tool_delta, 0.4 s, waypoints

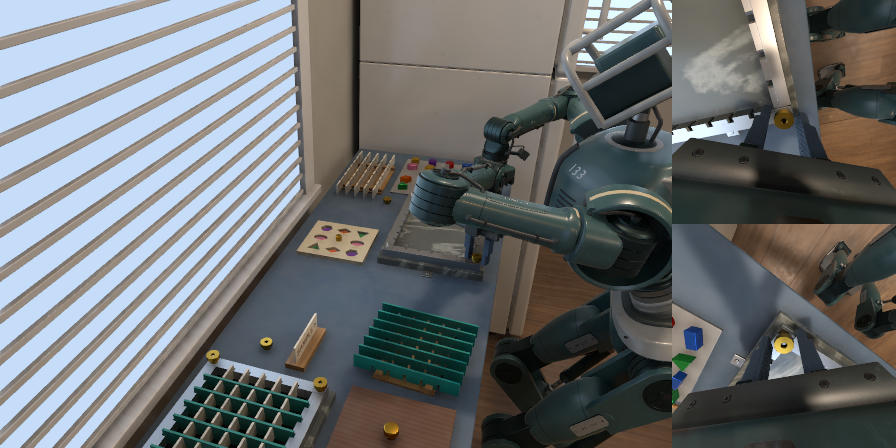R 409 744 1371, 0 100 0, 50 0 -87, 34. L 321 744 1108, -1 100 0, 71 0 -71, 34. Base. Camera 799, -1 51 86, 100 1 0

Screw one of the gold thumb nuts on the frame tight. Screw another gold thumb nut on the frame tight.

R500500501500500391500 L499500500499500393500
